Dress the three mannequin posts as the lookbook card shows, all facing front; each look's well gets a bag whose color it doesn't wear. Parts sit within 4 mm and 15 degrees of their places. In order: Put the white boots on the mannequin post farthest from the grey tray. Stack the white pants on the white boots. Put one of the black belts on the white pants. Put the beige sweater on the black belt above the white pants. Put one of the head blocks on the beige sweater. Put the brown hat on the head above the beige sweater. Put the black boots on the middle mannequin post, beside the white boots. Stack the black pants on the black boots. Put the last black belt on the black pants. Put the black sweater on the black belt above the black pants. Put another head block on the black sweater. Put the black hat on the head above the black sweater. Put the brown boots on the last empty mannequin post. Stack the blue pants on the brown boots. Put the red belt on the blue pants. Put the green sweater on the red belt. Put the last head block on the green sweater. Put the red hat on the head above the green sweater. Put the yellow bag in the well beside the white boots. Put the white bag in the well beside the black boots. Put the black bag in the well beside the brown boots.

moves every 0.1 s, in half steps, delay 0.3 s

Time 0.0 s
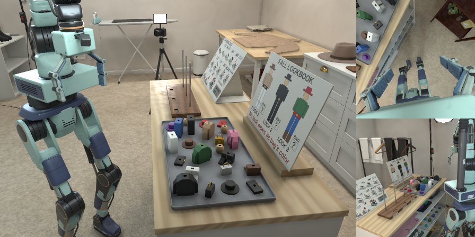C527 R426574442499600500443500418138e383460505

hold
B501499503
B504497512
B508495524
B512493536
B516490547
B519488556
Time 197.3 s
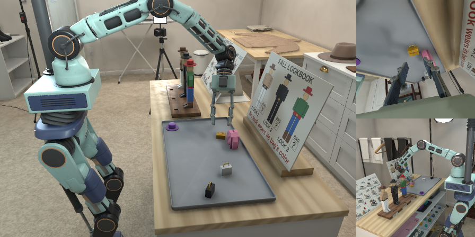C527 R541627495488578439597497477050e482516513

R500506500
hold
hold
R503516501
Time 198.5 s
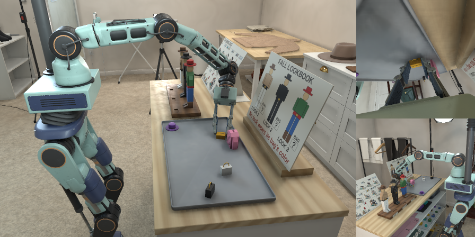C527 R542639497483570431597499476035e485539521

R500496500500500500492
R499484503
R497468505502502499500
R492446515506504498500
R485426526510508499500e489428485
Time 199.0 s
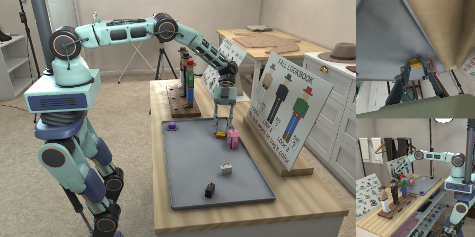C527 R542638497483570431597499476035e485538521

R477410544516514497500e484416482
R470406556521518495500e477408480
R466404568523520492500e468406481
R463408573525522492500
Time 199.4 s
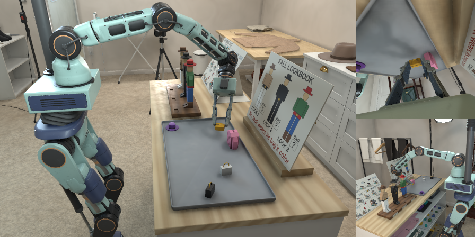C527 R540627500483573434596499473036e484527520

R462410576527522491500
R462412576526522489500
R462412576524524490500
R463412578523524488500
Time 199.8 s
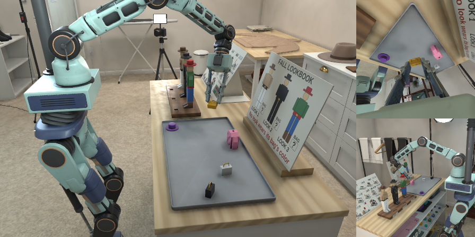C527 R532604516480586453591498458035e474501515

R463412578525522485500
R462412576525522485500
R463414573523522486500
R465420573520520485500
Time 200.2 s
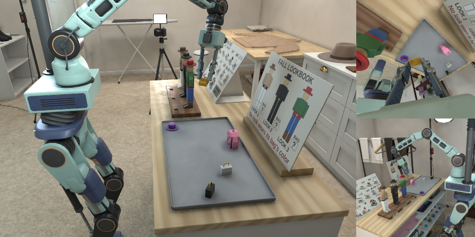C527 R524585533483595472582498443035e462485512

R465442573520520483500
R464468575519522481500
R460488587522524478500
R453498600525528473500
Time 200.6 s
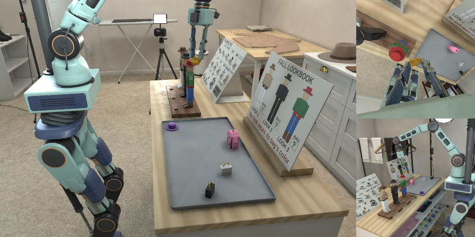C527 R517569547491599488573498432035e452475511

R448506608525530466500
R446510609524530465500
R448514608522532465500
R451514605518530466500
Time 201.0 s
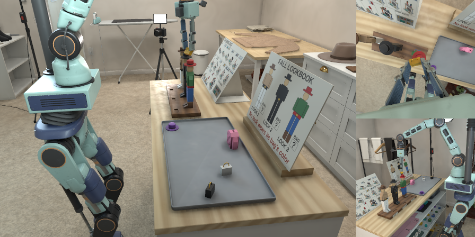C527 R509565566508600504559499419035e437467512

R456518595515526468500
R460526581512522473500
R471546558508518480500
R480570541506514485500
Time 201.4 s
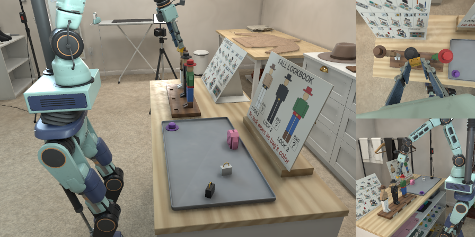C527 R496568592539591514537499407035e423463521

R482594535506512485500e511536577
R481608538506512485500
R480614541503512484500
R481612538503512484500
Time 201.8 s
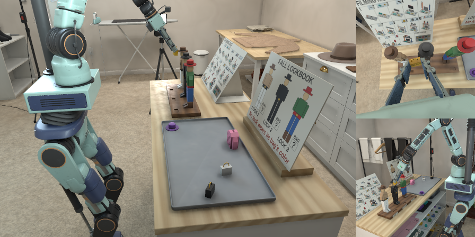C527 R491578603552584513526499403035e422466531

R482612535504510486500
R484612533504510486500
R488602527503510489500
R490590520501506491500
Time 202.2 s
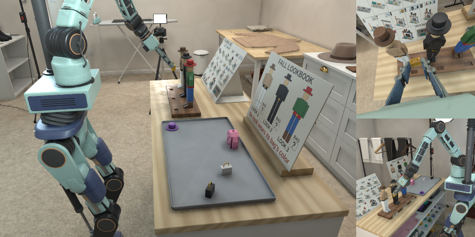C527 R486605612564577510517499401035e422483558

R495566510501504496500
R497542505
R501520502
hold
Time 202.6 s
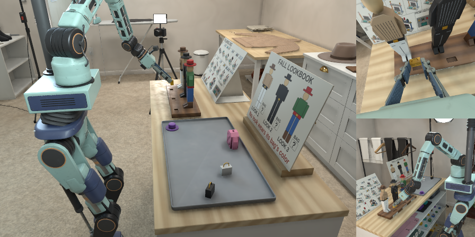C527 R483624618570572507511499401035e420497571

hold
hold
R500502500
R500504500
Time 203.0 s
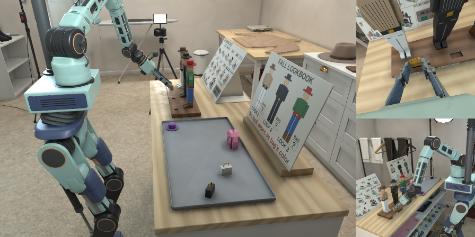C527 R483630618570571507511499401035e420502575

R498508501502500499500
R500508500
R500508500
R500508500
R500510500
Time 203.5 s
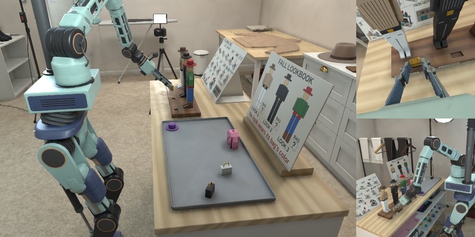C527 R483631618570571507511500401035e420503575

hold
hold
R500504500
R500500500
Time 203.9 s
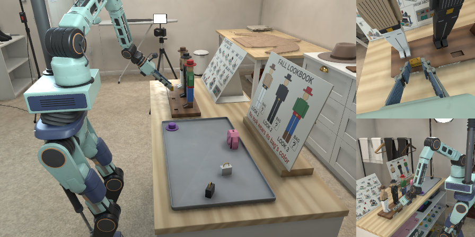C527 R483631618571570508511500401035e419503575

R503492501
R500486500
hold
hold
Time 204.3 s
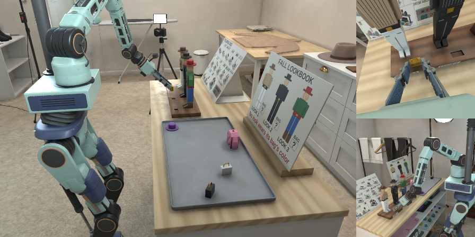C527 R483631618570571507511500401035e420503575

hold
R500502500
R500504500
R500506500
R500508500
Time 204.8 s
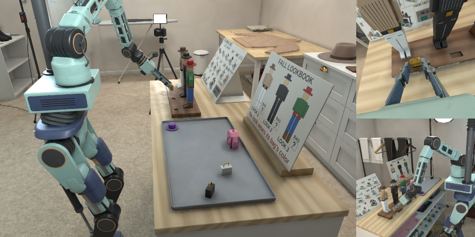C527 R483630618570571507511500401035e420502575

R500510500
R500510500
hold
hold
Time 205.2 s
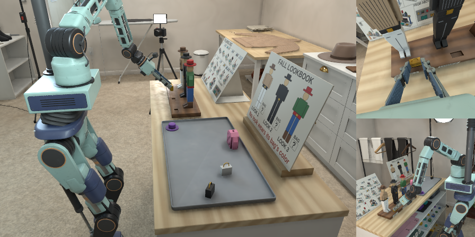C527 R483631618570571507511500401035e420503575

hold
R500502500
R500504500500500500513
hold
hold
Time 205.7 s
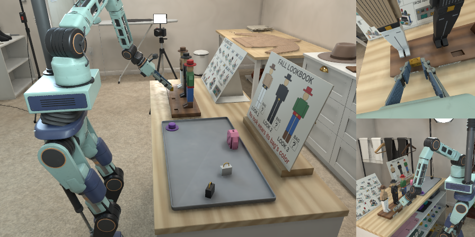C527 R483632618570571507511500401035e420504576

hold
hold
hold
R501484497499502503500
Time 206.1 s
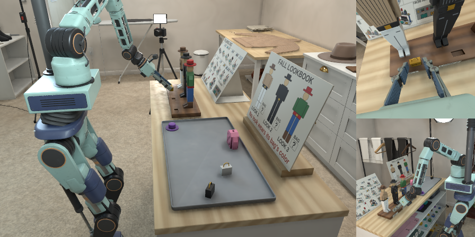C527 R483633618570571507511500401048e420504576

R502466493
R504442482501504502503
R507422470501506502500
R513404458499510504500
R516396448497512505500
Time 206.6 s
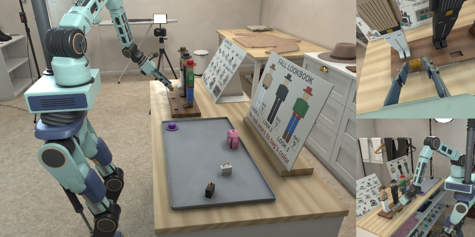C527 R483629618569572506510499400048e420501574

R520394441499514504500
R520392439500514506500
R519392437498514507500
R519396437498516507500
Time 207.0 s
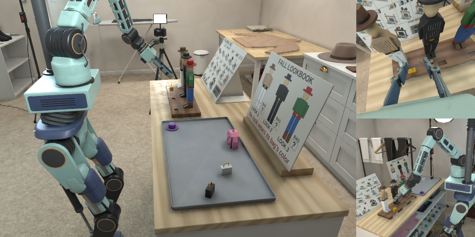C527 R486607608568574502503500400051e421481556

R518412441500514506500
R520426439500514506500
R523448425500518506500
R528466406501522508500
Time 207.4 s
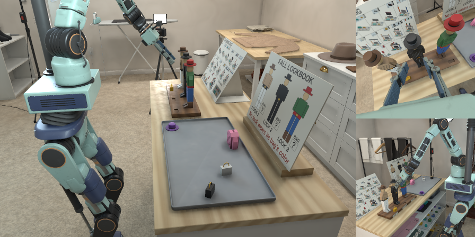C527 R490584594564577495492500400051e419468537

R531478392501524510500
R536478387501526510500
R537480382502528512500
R536484380502528512500
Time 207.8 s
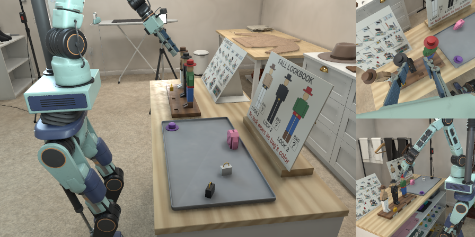C527 R494574579559580489481500402051e417464527

R535502383504526511500
R532520388503524509500
R533536390503524509500
R533544390505526509500
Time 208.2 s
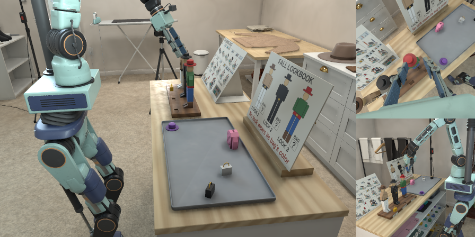C527 R502570551547586479460500408051e416460515

R531548386505526509500
R532548388505524509500
R533548390507524508500
R533548390507524508500
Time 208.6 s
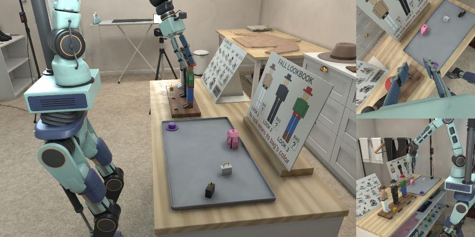C527 R509577529538589475445500416051e420461514

R532548388506524506500
R531548391506524506500
R532548388508524506500
R533546390508524506500
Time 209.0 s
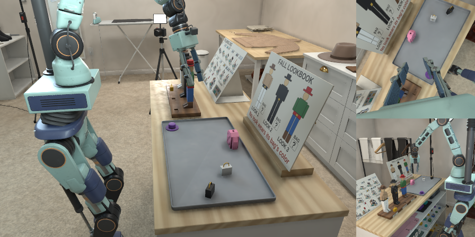C527 R515587505526593474431499428051e431464512

R532546388508524506500
R532546394508524506500e564544439
R533548390508524504500
R531550391509524503500
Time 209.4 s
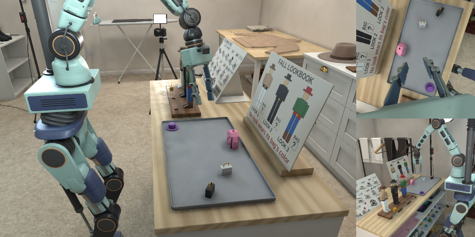C527 R523599478515596476418499443051e450473502

R531550391509524503500
R531552397509522503500
R528552408507520502500
R523552423506518500500
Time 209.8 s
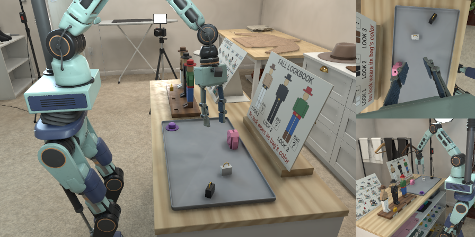C527 R529608457508598480409499458051e460482490

R513542451504510499500
R508532474502506499500
R504516492
R501506497
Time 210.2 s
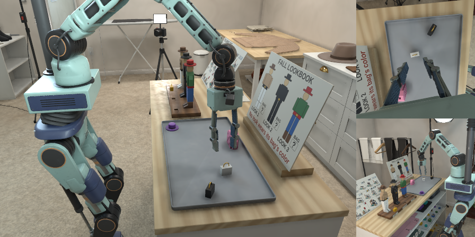C527 R535621435502599486404499473051e470499474

hold
hold
R501512502
R500528500
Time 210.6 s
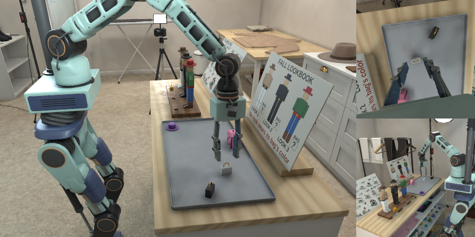C527 R536625433502599487403499475051e471501473

R500542500
R500546500
R500540500
R500528500499500498476
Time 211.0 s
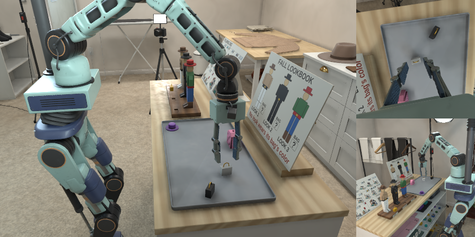C527 R536628433502599487403499475051e473504473

R500514500
hold
hold
hold
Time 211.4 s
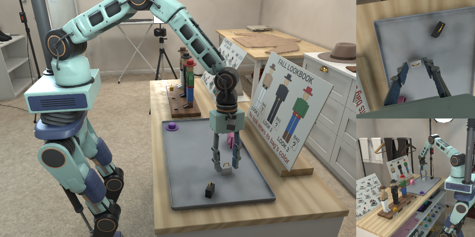C527 R536635433503599487403499475050e475508472

hold
R500496500
R499484503
R498468507500498500500
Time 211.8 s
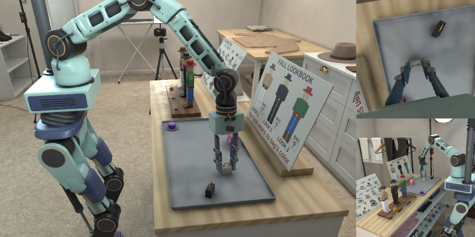C527 R536636433503599487403500475035e475508472

R493450523500492500500
R487436542501488502500
R479430568499482503500e463430534
R473432589501476502500
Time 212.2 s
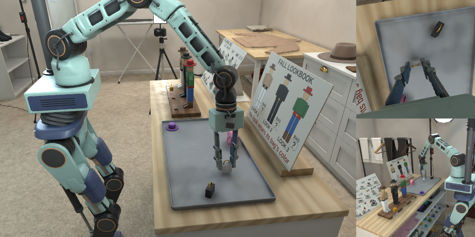C527 R535633434503599487403500474035e474505473

R470438601501472502500
R469446603501472502500
R468448606501472502500
R467448608501472502500
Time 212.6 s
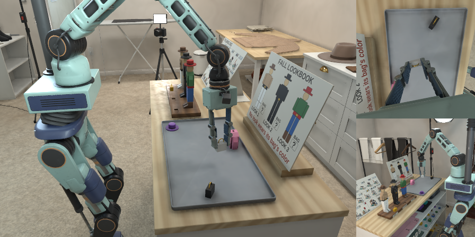C527 R530617451506599487409500459035e463487483

R467450608501472502500
R469452608501472502500
R470450605501472502500
R468448606503472501500
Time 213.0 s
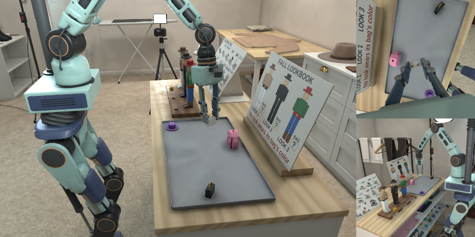C527 R524606471508599488418499442035e455478491

R468450606503472501500
R467450608501470502500
R468450606501472502500
R468450606500472500500
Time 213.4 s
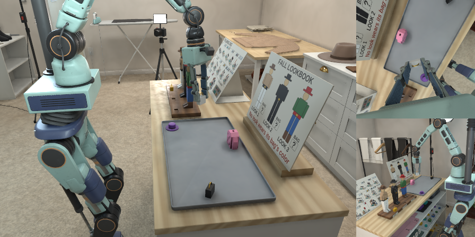C527 R518595494510599490432499426035e443469499

R468450606500472500500
R468450606501472502500
R470450607503470501500
R469450608503470501500
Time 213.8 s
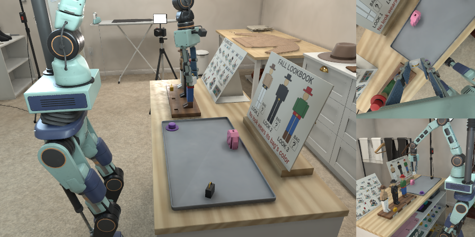C527 R511584517512599492450499413035e433464504

R468456606501472502500
R469466603500472500500
R473488589500476500500
R479512568503482501500
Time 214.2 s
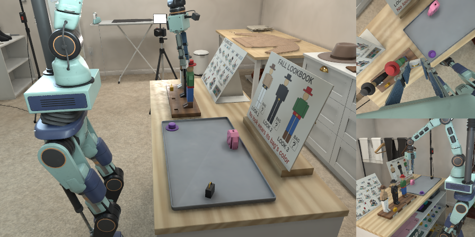C527 R504573540513599495470499405035e426462508

R485544556503486501500
R488570546502488499500
R486594545502488499500e549524526
R486604545502488499500
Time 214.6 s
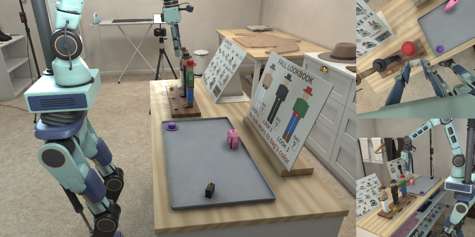C527 R498570559513599497487499401035e426462512

R484612547500486500500
R485610549500486500500
R486610547502488499500
R487608542502488499500
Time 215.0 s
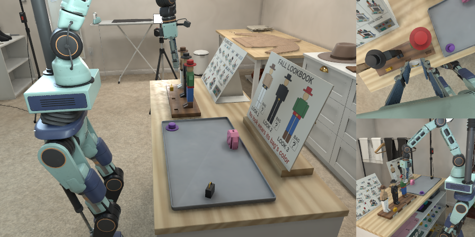C527 R495589569513599499497499400035e436468519

R489600535501490497500
R491588528501492497500
R495564516
R498542507
